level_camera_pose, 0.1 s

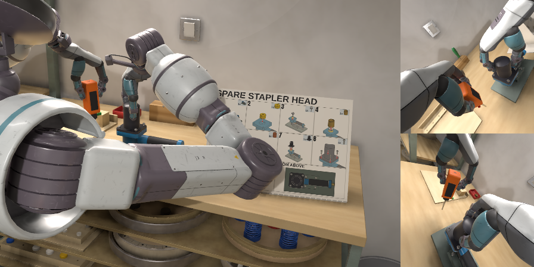R -191 423 1240, 0 100 -1, -28 1 96, 42, tips 22 25 153, 34 88 154, 9 88 154. L -339 391 1309, 4 100 0, -71 3 -70, 36, tips 22 -30 153, 34 -85 155, 9 -87 154. Base. Camera 594, 2 37 93, 100 -6 0
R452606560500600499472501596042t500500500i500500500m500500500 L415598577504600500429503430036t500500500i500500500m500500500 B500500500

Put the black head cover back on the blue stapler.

R452606560500600499473500596029t500503500i500499500m500499500 L415597577504600500429503430021t503471492i498516496m499512496
